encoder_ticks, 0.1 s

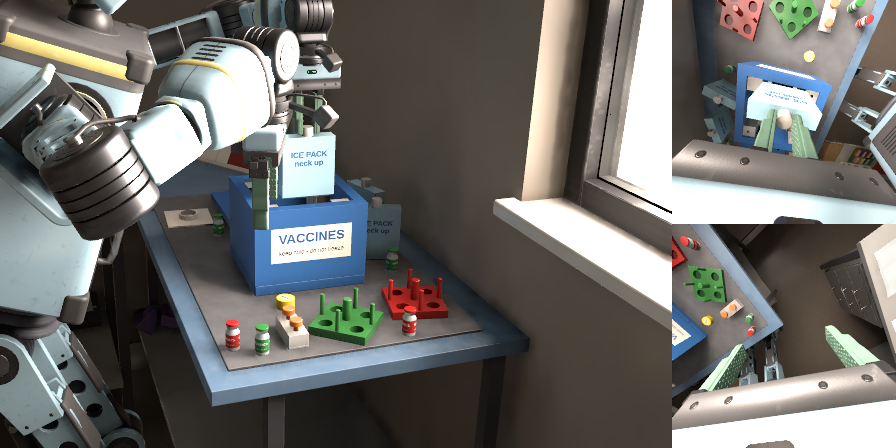R joints 149 83 -105 131 -69 106 -115, 302 -371 321, 0 0 -100, -25 -97 0, 110. L joints 122 17 -84 94 104 -99 -6, 442 29 324, 0 -1 -100, -100 -10 0, 21. Torso joints 472. Base. Camera 137 -1450 715, 22 91 -36, 97 -23 3
3744,2995,857,3542,1268,3257,742,110,3437,2243,1095,3119,3237,924,1985,21,472,0,0,2048

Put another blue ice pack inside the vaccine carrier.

3744,2996,857,3542,1267,3257,742,110,3415,2241,1082,3127,3215,937,1983,10,472,0,0,2048
